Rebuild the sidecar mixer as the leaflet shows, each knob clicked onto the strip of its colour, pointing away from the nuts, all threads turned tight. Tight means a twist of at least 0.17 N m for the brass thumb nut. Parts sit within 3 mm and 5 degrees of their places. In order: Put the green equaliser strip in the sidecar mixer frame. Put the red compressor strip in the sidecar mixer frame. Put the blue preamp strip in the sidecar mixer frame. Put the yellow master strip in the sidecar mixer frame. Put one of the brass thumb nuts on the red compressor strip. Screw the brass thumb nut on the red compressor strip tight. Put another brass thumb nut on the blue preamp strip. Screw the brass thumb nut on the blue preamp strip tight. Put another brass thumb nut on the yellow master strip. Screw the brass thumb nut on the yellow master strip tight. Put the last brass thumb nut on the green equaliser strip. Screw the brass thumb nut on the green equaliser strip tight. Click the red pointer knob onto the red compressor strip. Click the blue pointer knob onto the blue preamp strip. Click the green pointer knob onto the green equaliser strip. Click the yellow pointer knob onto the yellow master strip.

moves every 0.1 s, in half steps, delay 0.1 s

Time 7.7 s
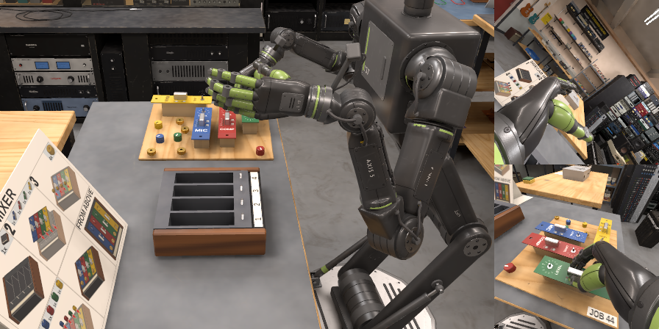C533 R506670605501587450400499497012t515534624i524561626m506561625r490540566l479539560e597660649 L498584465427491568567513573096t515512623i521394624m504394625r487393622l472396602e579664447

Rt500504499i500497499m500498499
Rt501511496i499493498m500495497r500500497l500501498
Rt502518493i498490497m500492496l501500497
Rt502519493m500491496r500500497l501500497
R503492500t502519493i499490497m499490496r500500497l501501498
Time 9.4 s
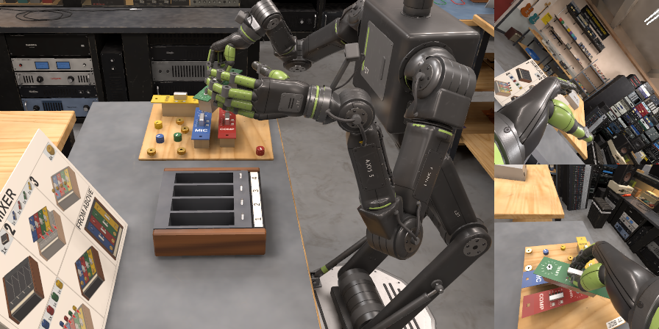C533 R481644590479592467417502556009t515535624i524559625m506559625r490542557l478542551e546648644 L497584465427491568567513573096t515512623i521394624m504394625r487393622l472396602e579664447

R454494461501540501500e429448467
R450496459500542503500e424402493
R444498462497546506500e424382490
R444498462495550507500e429388467
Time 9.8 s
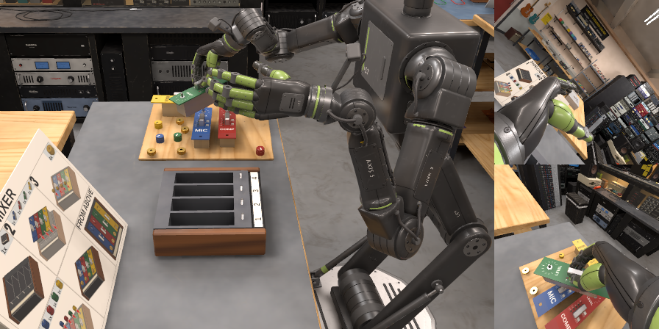C533 R469644581468592476439499580009t515535624i524559625m506559625r490542556l478542551e529637635 L498584465427491568567513573096t515512623i521394624m504394625r487393622l472396602e579664447

R447496462495548507500e440406449
R452494462494542508500e454430440
R470494476495528507500e473462455
Re490488480
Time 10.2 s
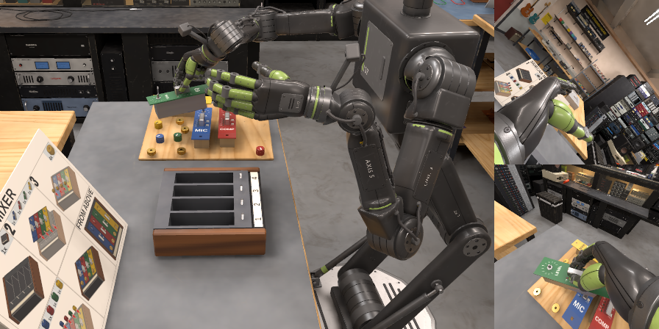C533 R457644573457589486469500595009t515535624i524559625m506559625r490542556l478542551e516616625 L497584464427491568567513573096t515512623i521394624m504394625r487393622l472396602e579664447

hold
hold
hold
Rt504519493r500501500
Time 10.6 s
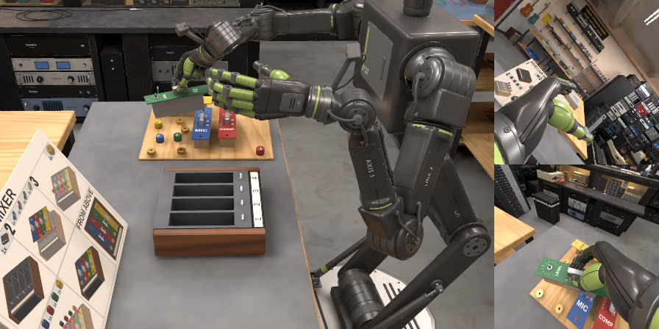C533 R457643573456589487471500596009t515535624i524559625m506559625r490542556l478542551e515615623 L498584465427491568567513573096t515512623i521394624m504394625r487393622l472396602e579664447

B500501500
B499505498
B499513496
B498521493
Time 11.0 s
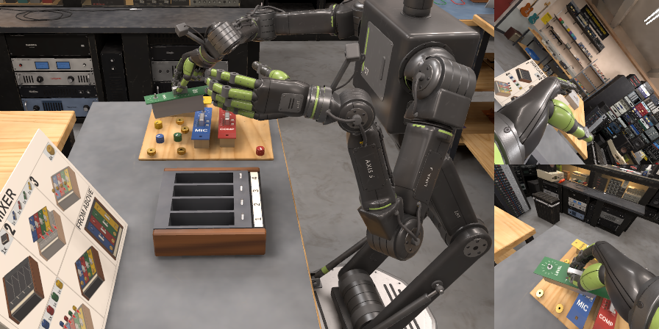C533 R457644573456589487471500596009t516535624i524559625m506559625r490543556l478542551e516615623 L497584464428491568567514573096t515512623i521394624m504394625r487393622l472396602e579664446

B497528491
B497534489
B497540487
B496546485
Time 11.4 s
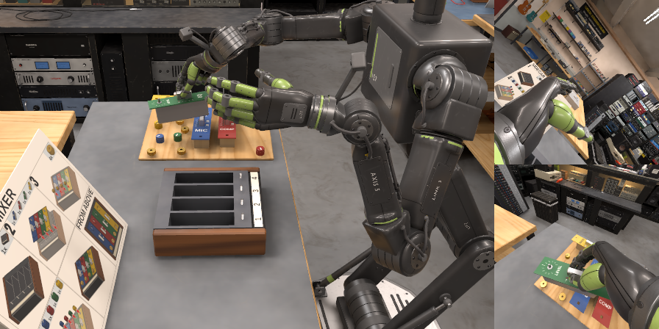C533 R461643563456589488474500597009t516535624i524559625m506559625r490543556l478542551e520615613 L498584454430491570569513571096t515512623i521394624m504394625r487393622l472396602e579664435

B496551484
B495554483
B495558482
B495561480
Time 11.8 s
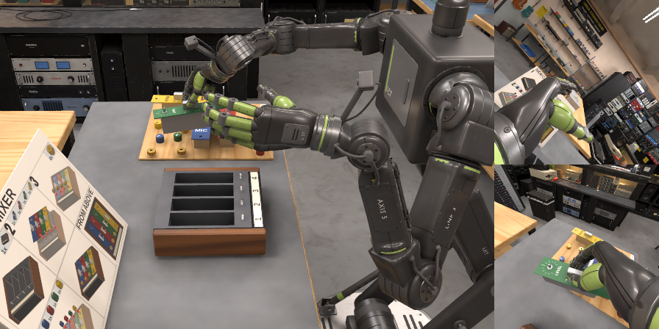C533 R466644549455589490479500598009t516535624i524559625m506559625r490543556l478542551e528615596 L498584437433491574573513567096t515512623i521394624m504394625r487393622l472396602e578664415

B495562480
B495563480
B495563480
B495561480
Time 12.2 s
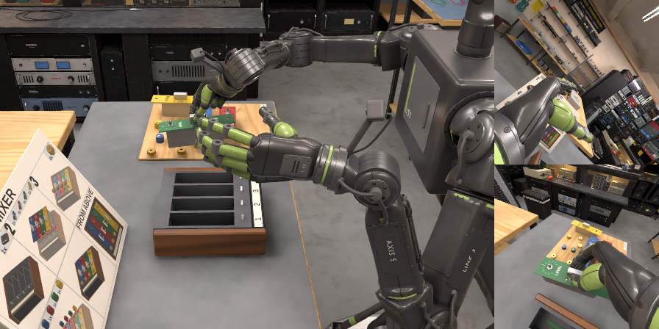C533 R472643530455589493485500599009t516535624i524559625m506559625r490543556l478542551e537615574 L497584417438491578577513563096t515512623i521394624m504394625r487393622l472396602e576664390

B495559481
B495556482
B496553483
B496548484
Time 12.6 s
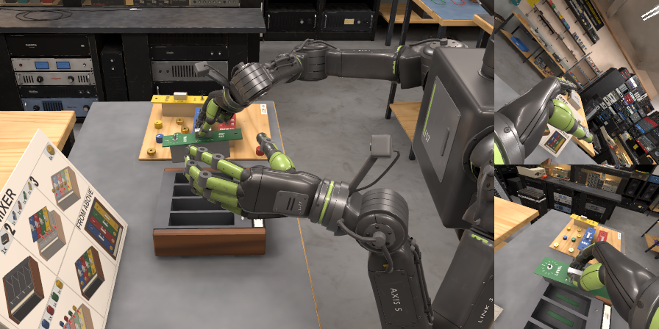C533 R477643512454589496491500600009t516535624i524559625m506559625r490543556l478542551e544615552 L495585398443491581580513558096t515512623i521394624m504394625r487393622l472396602e572664367

B496543486
B496537488
B497531490
B498523492
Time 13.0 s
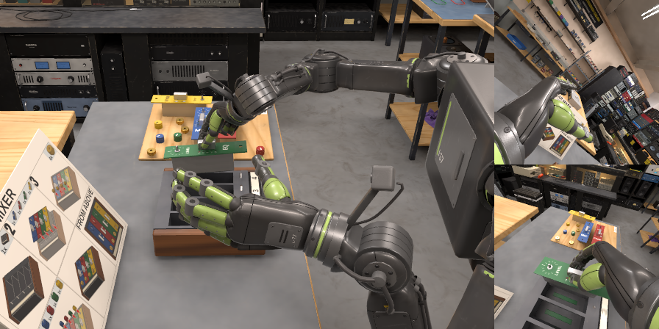C533 R480643499454589498495500600009t516535624i524559625m506559625r490543556l478542551e549615536 L493585384446491584583513555096t515512623i521394624m504394625r487393622l472396602e568664349

B499516495
B499509497
hold
hold
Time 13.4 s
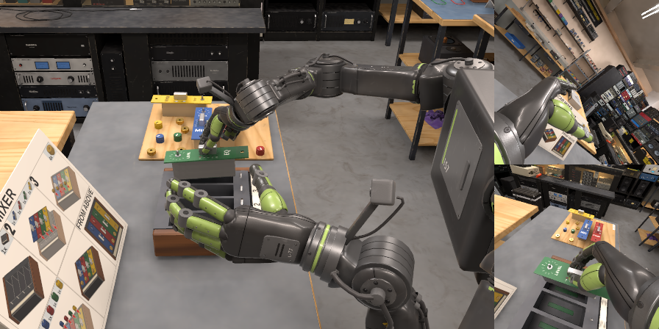C533 R480644495454589498496500600009t516535624i524559625m506559625r490543556l478542551e550615530 L492585380447491585584513553096t515512623i521394624m504394625r487393622l472396602e566664342

hold
hold
hold
hold
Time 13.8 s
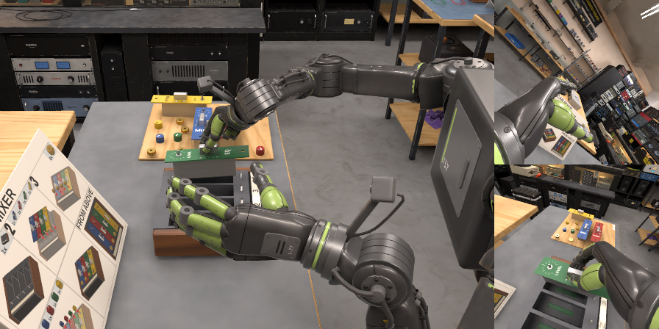C533 R481644496454589498496500600009t516535624i524559625m506559625r490543556l478542551e550615529 L493584381447491584583513553096t515512623i521394624m504394625r487393622l472396602e567664342

hold
hold
R509508495
R513518488499502501500e497504494
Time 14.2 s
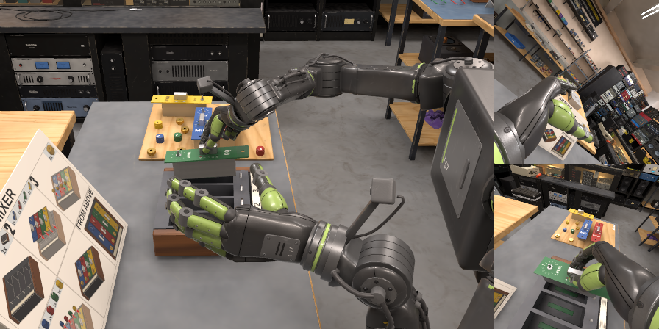C533 R481644495454589498496500600009t516535624i524559625m506559625r490543556l478542551e550615529 L492584380447491584583513553096t515512623i521394624m504394625r487393622l472396602e567664342

R509512489
R504500496
hold
hold
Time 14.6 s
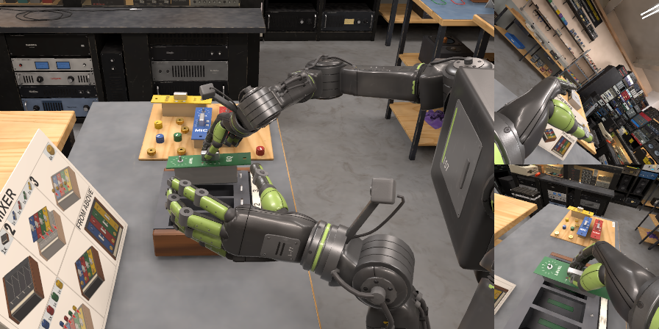C533 R482646493454589498497501600009t516535624i524559625m506559625r490543556l478542551e550616529 L492584380447491584583513553096t515512623i521394624m504394625r487393622l472396602e567664342

hold
hold
hold
R504496502
hold
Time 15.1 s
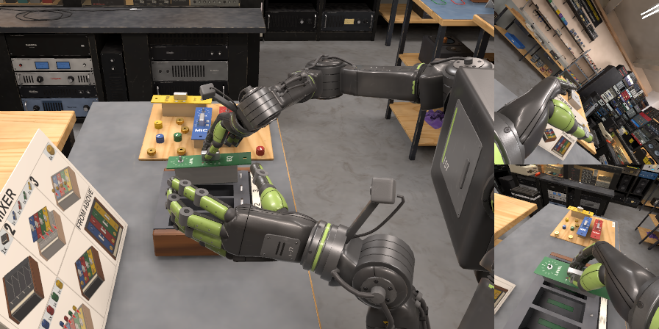C533 R482646494454589498497501600009t516535624i524559625m506559625r490543556l478542551e550616529 L492584381447491585583513553096t515512623i521394624m504394625r487393622l472396602e567664342

R504496502
hold
hold
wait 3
R497506497504498499500
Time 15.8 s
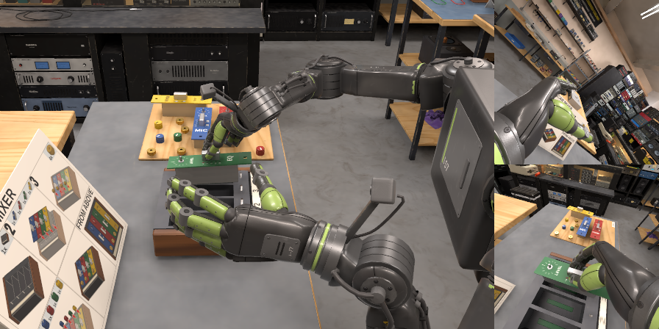C533 R482646494454589498497501600009t516535624i524559625m506559625r490543556l478542551e550616529 L492584381447491585583513553096t515512623i521394624m504394625r487393622l472396602e567664342

R492518491507498499500
R493522490504498499500
R497520494503498500500
R500516500
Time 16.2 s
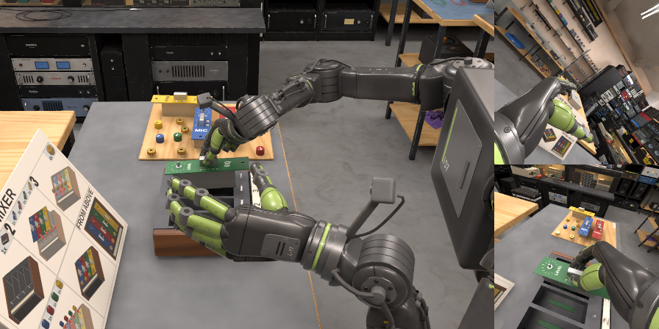C533 R480650492455589500496497600009t516535624i524559625m506559625r490543556l478542551e549617527 L492584380447491584583513553096t515512623i521394624m504394625r487393622l472396602e567664342

R503512503
R503508500
R500504497
R496502498
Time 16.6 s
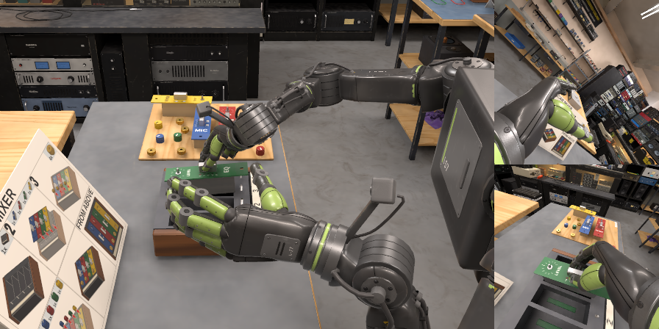C533 R480654492454589501495497600009t516535624i524559625m506559625r490543556l478542551e549619526 L493584381447491585583513553096t515512623i521394624m504394625r487393622l472396602e567664342

R493502501500500503500
R500504503500500508500
R508506503499500511500
R511506501499500511500
